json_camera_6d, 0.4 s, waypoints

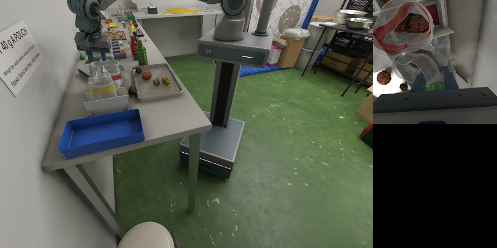R -367 -252 714, -20 55 81, -97 2 -25, 34. Base. Camera 1236, 0 -75 -66
{"arm": {"position": [-0.367, -0.252, 0.714], "rotation": [0.152, 0.835, -0.528, -0.967, 0.016, -0.254], "gripper": 0.034}, "base": [0.000, 0.000, 0.000]}

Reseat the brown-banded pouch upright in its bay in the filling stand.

{"arm": {"position": [-0.374, -0.248, 0.721], "rotation": [0.163, 0.846, -0.507, -0.972, 0.050, -0.228], "gripper": 0.026}, "base": [0.000, 0.000, 0.000]}
